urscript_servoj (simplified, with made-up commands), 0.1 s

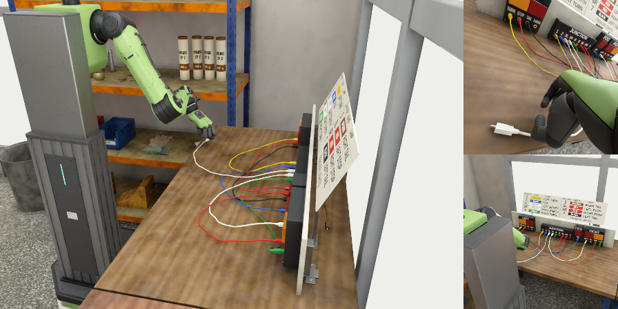R joints -23 37 115 -110 129, 249 -433 29, 7 -8 -99, -47 -88 4, 7, tips 18 32 106, 18 63 108, 7 44 74, -10 40 66. Torso joints 773. Base. Camera -1195 -944 697, 87 24 -44, 27 -96 0
servoj([-0.3932, 0.6417, 2.0026, -1.9134, 2.2485])
rq_move(238)
set_thumb([0.018, 0.032, 0.106])
set_index([0.018, 0.063, 0.108])
set_middle([0.007, 0.044, 0.074])
set_ring([-0.010, 0.040, 0.066])
set_torso([0.773])
set_base([0.000, 0.000, 0.0000])

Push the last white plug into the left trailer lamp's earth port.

servoj([-0.3947, 0.6438, 2.0005, -1.9107, 2.2493])
rq_move(237)
set_ring([-0.010, 0.040, 0.065])
set_base([-0.015, 0.000, 0.0673])
